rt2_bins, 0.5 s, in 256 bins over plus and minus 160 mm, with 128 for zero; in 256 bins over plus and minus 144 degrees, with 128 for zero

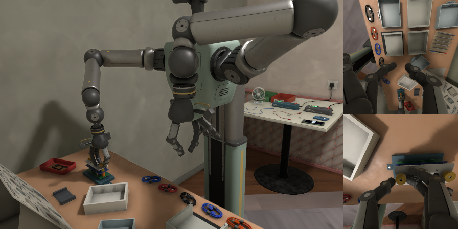R 460 -231 97, 0 0 -100, 17 -99 0, 23, tips 0 -21 145, 23 25 147, 0 19 147, -23 100 132. L 414 324 345, 1 1 -100, 100 0 1, 18, tips 0 18 145, 23 -103 129, 0 -17 147, -23 -103 129. Base. Camera 814 805 645, -57 -76 -30, -79 61 -5

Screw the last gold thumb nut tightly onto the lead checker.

0 128 130 128 128 128 107 248 128 133 125 128 120 127 128 123 126 128 123 133 128 128 128 128 128 128 218 128 128 128 128 128 128 128 128 128 128 128 128 128 128 128
